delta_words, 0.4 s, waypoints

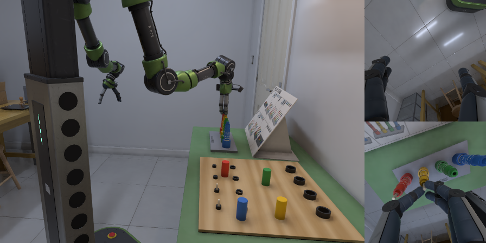R 216 279 1245, 0 100 -4, -34 -4 -94, 0, tips 0 -10 145, 12 7 147, -12 7 146. L -491 335 1744, 0 100 0, -70 0 -71, 126, tips 0 75 145, 12 -74 147, -12 -74 147. Base. Camera 433, 1 26 97, 100 -2 0

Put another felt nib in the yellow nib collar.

R down 3 open 1t500500500i500499500m500500500 L right 0 tipaway 0 B500500500
